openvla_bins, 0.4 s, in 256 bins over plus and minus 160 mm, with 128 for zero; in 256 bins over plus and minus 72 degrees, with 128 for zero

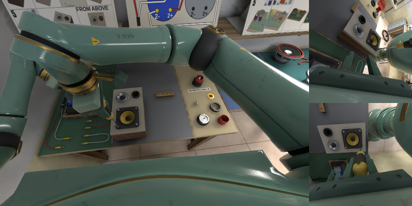R -156 20 358, 1 51 86, 29 82 -49, 31. L -299 -44 504, 72 50 48, 27 43 -86, 40. Base. Head -5 59. Camera 597, 0 -51 -86

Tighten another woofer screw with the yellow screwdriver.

128 126 127 128 89 62 2 128 128 128 128 128 128 92 128 128 128 128 128
